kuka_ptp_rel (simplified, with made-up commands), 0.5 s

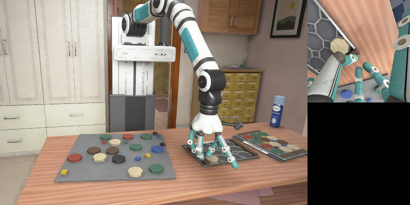R joints -20 72 65 0 43 97, 675 219 51, 0 0 -100, 22 -97 0, 19, tips 0 -18 147, 113 -37 129, 11 14 147, -10 14 147, -112 -37 129. Torso joints 861. Base. Camera 1347 -52 412, -96 13 -26, 13 99 4

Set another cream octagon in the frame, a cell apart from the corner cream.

PTP_REL {A1 0.15, A2 5.95, A3 -8.48, A4 0.00, A5 2.50, A6 -0.16}
GRIP(19.8)
